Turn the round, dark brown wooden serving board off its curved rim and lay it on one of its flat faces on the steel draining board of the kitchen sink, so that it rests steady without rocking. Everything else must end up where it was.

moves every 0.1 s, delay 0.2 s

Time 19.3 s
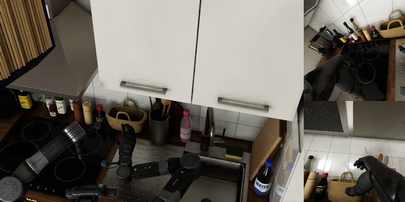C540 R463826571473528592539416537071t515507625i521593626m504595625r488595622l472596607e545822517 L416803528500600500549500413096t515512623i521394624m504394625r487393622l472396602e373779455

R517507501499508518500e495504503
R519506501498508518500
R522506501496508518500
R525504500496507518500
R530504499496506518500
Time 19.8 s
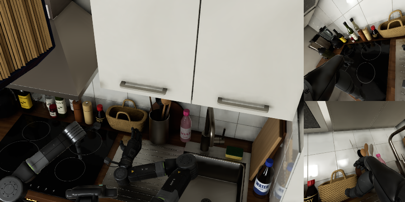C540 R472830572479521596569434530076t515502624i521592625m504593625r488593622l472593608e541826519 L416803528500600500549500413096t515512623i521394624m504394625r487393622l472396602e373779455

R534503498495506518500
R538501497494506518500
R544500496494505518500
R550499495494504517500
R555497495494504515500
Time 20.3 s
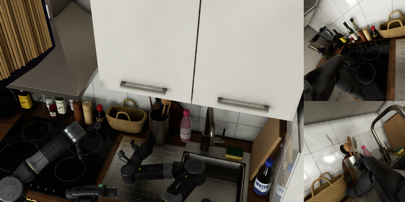C540 R487832572482522596588459526076t515501624i521593625m504593625r488593622l473593608e550827513 L416802528500600500549500413096t515512623i521394624m504394625r487393622l472396602e373779455

R557495495494503513500
R556494496494501512500
R557493497494500510500e536498438
R557492497494500508500e529503438
R550492497494500506500
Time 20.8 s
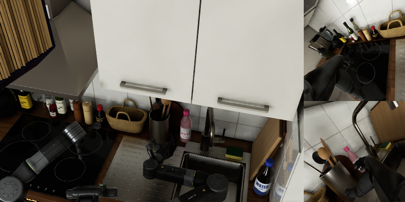C540 R518832570480527594597489523076t515501624i521593625m504593625r488593622l473593608e570825490 L416803528500600500549500413096t515512623i521394624m504394625r487393622l472396602e373779455

R540493497495500505500
R525494498497500503500
R510496499
R501498499
hold
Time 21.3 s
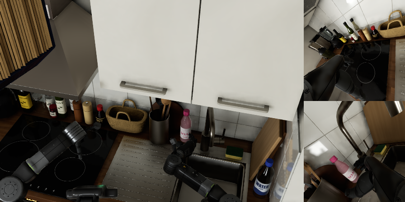C540 R538829568477532592597500524076t515501624i521593625m504593625r488593622l473593608e579826466 L417802528500600500549500413096t515512623i521394624m504394625r487393622l472396602e373779455

hold
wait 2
R499498499
R498497498
hold
R499498499
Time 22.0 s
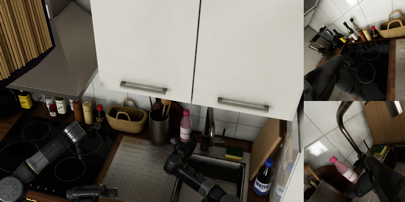C540 R538829568477532592597500524076t515501624i521593625m504593625r488593622l473593608e579826465 L416802528500600500549500413096t515512623i521394624m504394625r487393622l472396602e373779455

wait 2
R501502508500504500500
R503505519500508500500
R505509532501513500500
R507511539502516500500
R506510537501513500500
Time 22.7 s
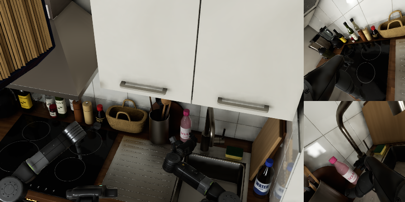C540 R539830572482532593598500519076t515501624i521593625m504593625r488593622l473593608e578826470 L416802528500600500549500413096t515512623i521394624m504394625r487393622l472396602e373779455

R506507530500509500500
R506504525501507500500
R506504524501506500500
R505504520500504500500
R503503515500503500500
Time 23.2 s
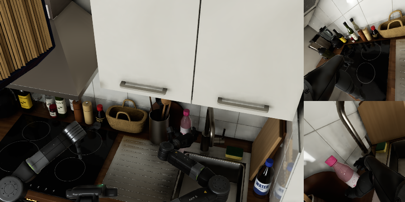C540 R544835589501531595600500499076t515501624i521593625m504593625r488593622l473593608e571825488 L416803528500600500549500413096t515512623i521394624m504394625r487393622l472396602e373779455

R502500507
hold
R500498498
Rt500505500i500497500m500497500r500497500l500497501
Rt500507500i500495500m500495500r500495500l500495501
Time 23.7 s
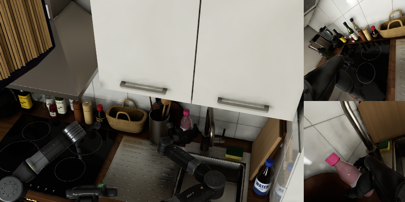C540 R546837597506531595600500494076t515501624i521593625m504593625r488593622l473593608e568825494 L416803528500600500549500413096t515512623i521394624m504394625r487393622l472396602e373779455

Ri500494500m500495500r500495500l500494501
Rt500506500i500494500m500495500r500495500l500498500
Rt500505500i500495500m500495500r500495500l499501499
Rt500505500i500495500m500495500r500495500l499503498
Rt500505500i500495500m500495500r500495500l499503498
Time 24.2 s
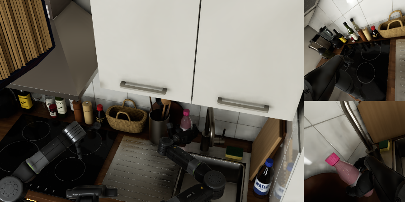C540 R546837596505531595600500494063t515508624i521586625m504587625r488588621l474583611e568825494 L416803528500600500549500413096t515512623i521394624m504394625r487393622l472396602e373779455

Rt500505500i500495500m500495500r500495500l499504498
Ri500495500m500495500r500495500l499508498
Rt500501500i500499500m499500500r500495500
Rt501518498i500492499m500496499r500497500
R499498499t503536491i500483497m500492498r500496500l500501500
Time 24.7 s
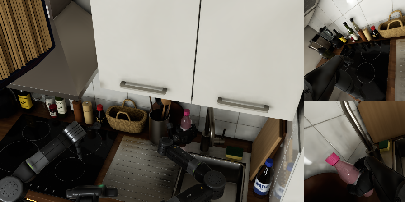C540 R546837596505531595600500494052t515513624i521580625m504581625r488581622l473583611e568825494 L416803528500600500549500413096t515512623i521394624m504394625r487393622l472396602e373779455

Rt504547484i499476495m501488497r500494499l500498500
Rm500487497
Rt504545484i499473494m500485497r500493499l500498500
Rl500498501
Rt504545483l500497501
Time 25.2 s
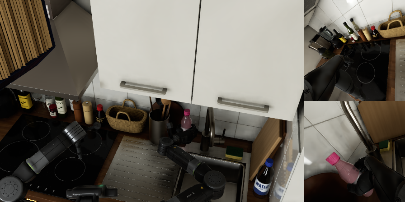C540 R546837596505531595600500494049t516516624i521579625m504581625r488580622l473588609e568825494 L416803528500600500549500413096t515512623i521394624m504394625r487393622l472396602e373779455

Rl500498500
Rl500501500
Rl500501500
hold
R499497498t503545483m501485496l500501500
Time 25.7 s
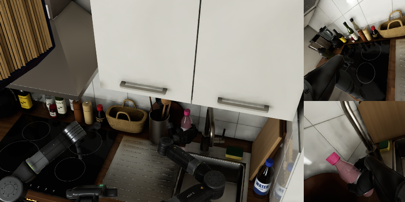C540 R546837596506531595600500494048t516516624i520580625m503580625r487580622l472585610e568825494 L416803528500600500549500413096t515512623i521394624m504394625r487393622l472396602e373779455

hold
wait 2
R499493495
R498488489500499500500
R496483476499495500500
R495480463497490500500
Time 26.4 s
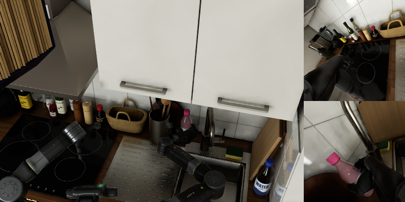C540 R546836596505531595600500494048t515516624i520579625m504580625r487580622l472587610e568825494 L416803528500600500549500413096t515512623i521394624m504394625r487393622l472396602e372779455

R491480454496485500500
R485482451495482500500e521505455
R474485454494481499500
R464486461494482498500
R455488469493482497500
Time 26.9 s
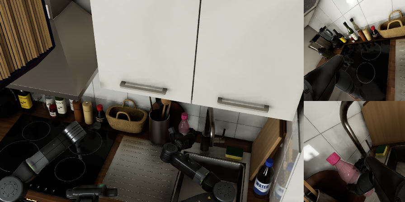C540 R541829578487537592599500513048t515516624i520579625m504580625r487580622l472587610e576825478 L417802528500600500549500413096t515512623i521394624m504394625r487393622l472396602e372779455

R450489475493483497500
R447492484495484498500
R445496491497485499500
R445501501501489502500
R445506510504492504500
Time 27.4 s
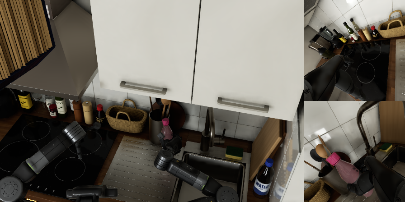C540 R517824564463547580591500542048t515516624i520579625m504580625r487580622l472587610e576825477 L416803528500600500549500413096t515512623i521394624m504394625r487393622l472396602e373779455

R446509516506494505500
R447510519506494505500
R448511519506494506500
R452511518505495505500e471501533
R465511514504497503500
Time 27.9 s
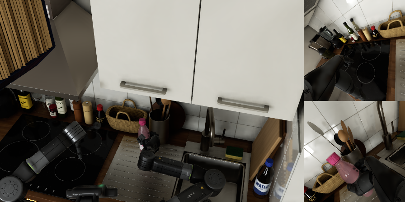C540 R489828570449540576583502555048t515516624i520579625m504580625r487580622l472587610e565823498 L416803528500600500549500413096t515512623i521394624m504394625r487393622l472396602e373779455

R478509509
R490509505
R495506503
R498503501
hold
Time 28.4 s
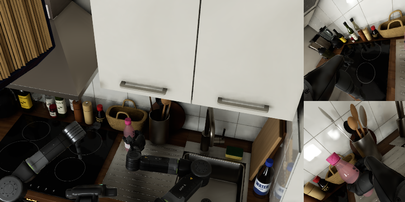C540 R473835578443533575580503560048t515516624i520579625m504580625r487580622l472587610e554825510 L416803528500600500549500413096t515512623i521394624m504394625r487393622l472396602e373779455

hold
R499499498t501524495i500486498m500492499r501496500
Rt501500500i500499500m500499500r500499500
Rt500499500i500501500m500501500r500501500l500501500
Rt500499500i500502500m500502500r500502500l500502499
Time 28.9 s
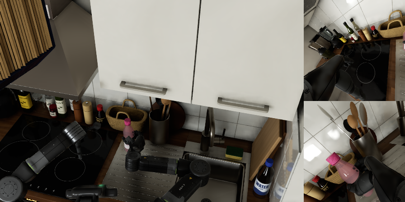C540 R472836578443533575580503559049t515516624i520579625m504580625r487580622l472587610e554825510 L416802528500600500549500413096t515512623i521394624m504394625r487393622l472396602e373779455

Rt500500499i500503500m500503500r500503500l500503499
R500499499t500499500i500503500m500503500r500503500l500504499
Rt500490500i500508500m500508500r500508500l500508497
Rt500487500i500512500m500512500r500512500l500512495
hold
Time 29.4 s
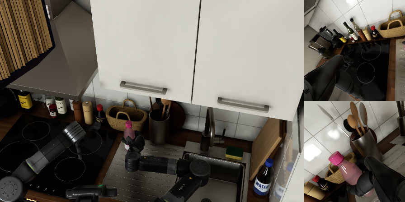C540 R472836578443533575580503560055t515513624i520583625m503584626r487583622l472589609e553825510 L416803528500600500549500413096t515512623i521394624m504394625r487393622l472396602e373779455

Rt500496500i501504500m501504500r500504500l500506497
Ri501499500m501499500
Rm500498500r500499500l500499500
R503496494l500499501
R510493486l499499501
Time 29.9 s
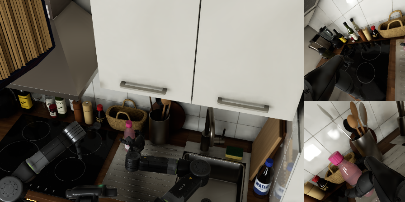C540 R472836578443533575580503559077t515501624i521593625m504594626r487594622l473599605e553825510 L416803528500600500549500413096t515512623i521394624m504394625r487393622l472396602e373779455

R520488478t500502500i500499500r500499500l499496502
R530485472499501499500t501508501i500496501m500498500
R539483474497502498500t500503500i500497500m500496500r500496500l500498501
R545484480495504496500t501511500i500494500l501497501
R547485486494505495500t500499500i500501500r500499500
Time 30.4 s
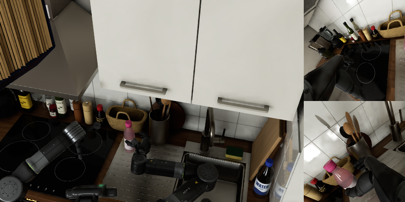C540 R482832569444535575581503559071t515505625i521590626m504592626r487592622l472594608e561824503 L416803528500600500549500413096t515512623i521394624m504394625r487393622l472396602e373779455

R548486489494505494500t500499500i500501500r500497500l500496501
R550489493495505494500t500510499i500493499m500495499r500494500l500494501e522506461
R551493498496506495500t500500499i500500499m500498500r500499500l500496501
R549500505500507499500t500503500i500497500m500495500r500496500l500494500
R547507513506509502500t499500500i500496500m500495500r500495500
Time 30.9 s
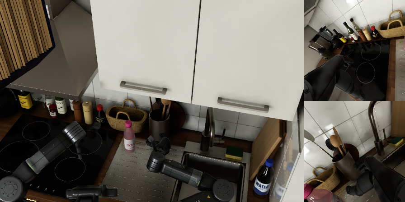C540 R507826563454546576586501551058t515512625i521585625m504587625r487586622l473587609e574824483 L416802528500600500549500413096t515512623i521394624m504394625r487393622l472396602e373779455

R543513520510510504500t500504500i500494500r500495500l500496500
R539516525511510505500t500504500i500495500m500495500r500495500l500496500
R532516530510506503500t500504500i500495500m500495500r500495500l500497500
R526515534509499499500t500508499i500495500m500498500
R519513537509494496500t501521496i500489499m500495499
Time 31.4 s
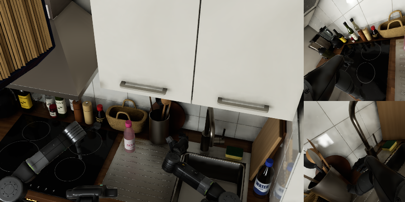C540 R530831572465535587593500538050t515515624i521580625m504580625r487580622l473580609e579826468 L416802528500600500549500413096t515512623i521394624m504394625r487393622l472396602e373779455

R515513538509493494500t500502500i500498500m500499500
R510511535508493495500t500493501i500502500
R507508528506494496500
R504504518504496497500
R501501507
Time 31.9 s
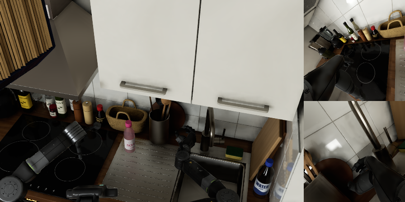C540 R540838591458525587588487546041t515520624i521575625m504577625r487577622l473579609e578826471 L416803528500600500549500413096t515512623i521394624m504394625r487393622l472396602e373779455

hold
hold
hold
hold
hold
R500498500
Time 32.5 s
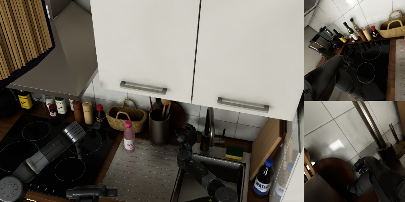C540 R540839594457524587587484547045t515517624i521576625m504577625r487577622l473579609e577826474 L416802528500600500549500413096t515512623i521394624m504394625r487393622l472396602e372779455

R500497500
hold
R500498499
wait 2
R504501510499498500500
R508504522499495500500
R511505528498494500500
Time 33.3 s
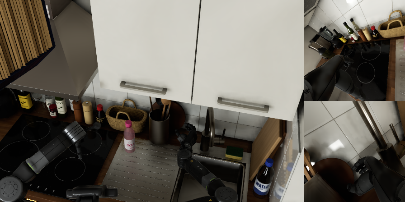C540 R541839595457524587587484547045t515517624i521576625m504577625r487577622l473579609e577826474 L416803528500600500549500413096t515512623i521394624m504394625r487393622l472396602e373779455

R509505526498493500500
R502503519498493500500
R494502510498494500500
R488500504499496500500
R487499502
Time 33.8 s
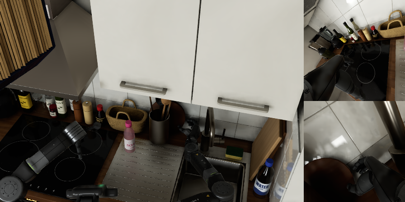C540 R545842606449526582582486556045t515517624i521576625m504577625r487577622l473579609e575825481 L416803528500600500549500413096t515512623i521394624m504394625r487393622l472396602e372779455

R487497502500498500500
R488494500500497500500
R492491498500496500500
R494489496500495500500
R496487495500496500500
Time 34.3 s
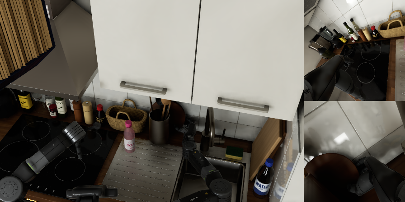C540 R539842609444527578578487561045t515517624i521576625m504576625r487577622l473579609e573825484 L416803528500600500549500413096t515512623i521394624m504394625r487393622l472396602e372779455

R495485494500497500500
R495485495500498500500
R495486496
R497491497
hold
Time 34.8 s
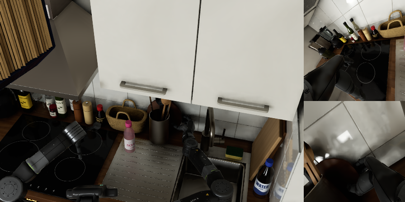C540 R536836607439527574574487566045t515517624i521577625m504577625r487577622l473579609e574824482 L416803528500600500549500413096t515512623i521394624m504394625r487393622l472396602e372779455

R500498498
Rt500503500i500498500m500497500r500496500l500497500
Rt500505500i500495500m500495500r500494500l500495500
Rt500505500r500494500l500495500
Rt500505500i500496500m500495500r500494500l500495500
Rt500504500i500496500m500495500r500494500l500495500
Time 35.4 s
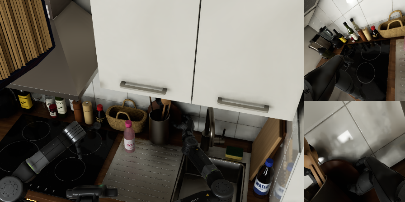C540 R535835607438527574574487566041t515519624i521575625m504574625r487574622l472577609e574824482 L416803528500600500549500413096t515512623i521394624m504394625r487393622l472396602e372779455

Rt500504500i500496500m500495500r500494500l500495500
Rt500504500i500496500m500495500r500494500l500495500
Rt500504500i500495500m500495500r500494500l500495500
Rt500504500i500496500m500495500r500494499l500495500
Rt500505500i500495500m500495500r500493499l500495500
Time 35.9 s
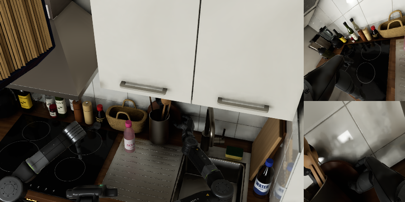C540 R535835606438527574574487566027t515525624i521568625m504567625r487565622l472569609e574824482 L416803528500600500549500413096t515512623i521394624m504394625r487393622l472396602e372779455

Rt500505500i500495500m500495500r500494500l500495500
Rt500499500i500495500m500495500r501500500l500495500
Ri500495500m500495500l500495500
Ri500501500m500495500r500502499l500495500
Rt500512497i500497499m500499499r500499499
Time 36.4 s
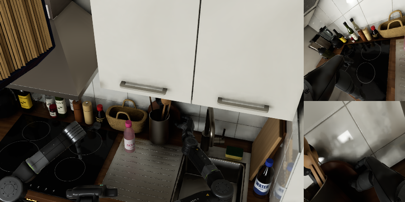C540 R535835606438527574574487566016t516529625i521562626m504559625r487558622l472561609e574824482 L416803528500600500549500413096t515512623i521394624m504394625r487393622l472396602e372779455

Rt502530490i499488495m501496497r500497499
Rt505542480i499479491m501491494r500496499
Rt505542478i499476489m501487493r500495498
Ri498475489m501486493
R501498499501500500500i498475488r501494498
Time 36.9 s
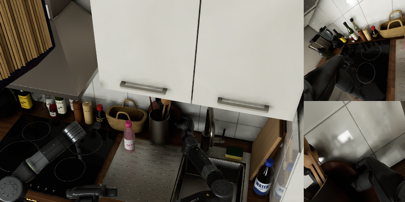C540 R535835606438527574574487566011t516533624i522560625m504558625r488558621l472556609e574824482 L416803528500600500549500413096t515512623i521394624m504394625r487393622l472396602e372779455

R501498499m500485493
hold
hold
hold
R504494495498504498500
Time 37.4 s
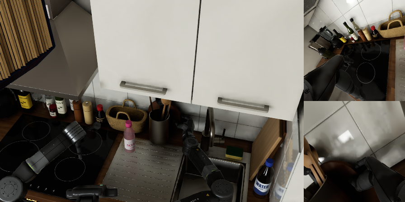C540 R535835606438527573573487567010t517533624i523560625m503558626r488558621l472556609e574824482 L416803528500600500549500413096t515512623i521394624m504394625r487393622l472396602e372779455

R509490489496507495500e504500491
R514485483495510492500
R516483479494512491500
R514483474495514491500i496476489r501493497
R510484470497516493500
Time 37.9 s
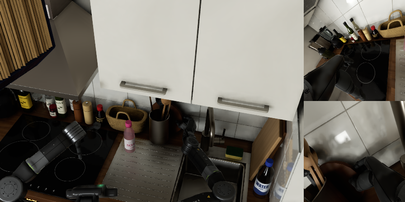C540 R538832603445534576577486562010t517533624i523559625m503558626r488558622l472556609e575824479 L416803528500600500549500413096t515512623i521394624m504394625r487393622l472396602e372779455

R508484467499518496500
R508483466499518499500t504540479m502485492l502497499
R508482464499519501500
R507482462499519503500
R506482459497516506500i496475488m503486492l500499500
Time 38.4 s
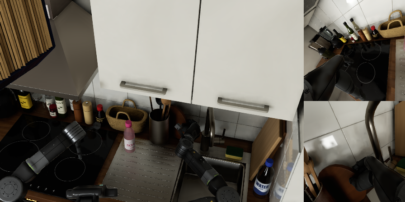C540 R545826588471544585589481540010t516534624i523560626m502558626r488558621l472556609e578823472 L416803528500600500549500413096t515512623i521394624m504394625r487393622l472396602e373779455

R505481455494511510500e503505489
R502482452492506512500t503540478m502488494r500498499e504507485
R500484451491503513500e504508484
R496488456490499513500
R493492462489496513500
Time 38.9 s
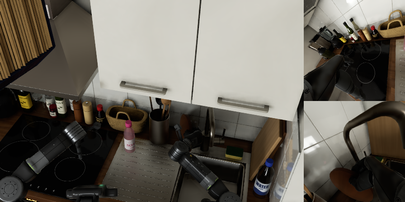C540 R548818567486549586598495519009t516533624i523559625m504556624r488555620l472554609e579824467 L416803528500600500549500413096t515512623i521394624m504394625r487393622l472396602e373779455

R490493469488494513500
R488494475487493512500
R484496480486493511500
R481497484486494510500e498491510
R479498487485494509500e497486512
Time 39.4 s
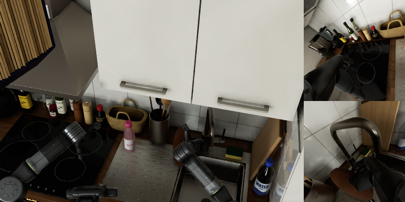C540 R544815549469561573595521523009t516533624i523558625m503556624r488555620l472554609e580827464 L416802528500600500549500413096t515512623i521394624m504394625r487393622l472396602e373779455

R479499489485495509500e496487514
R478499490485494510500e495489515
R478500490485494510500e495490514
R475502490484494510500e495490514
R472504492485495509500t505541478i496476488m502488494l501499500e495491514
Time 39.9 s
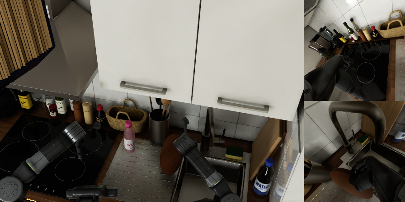C540 R533816542452571551587543523009t515533624i523558625m503556624r488556620l472554609e578822471 L416803528500600500549500413096t515512623i521394624m504394625r487393622l472396602e373779455

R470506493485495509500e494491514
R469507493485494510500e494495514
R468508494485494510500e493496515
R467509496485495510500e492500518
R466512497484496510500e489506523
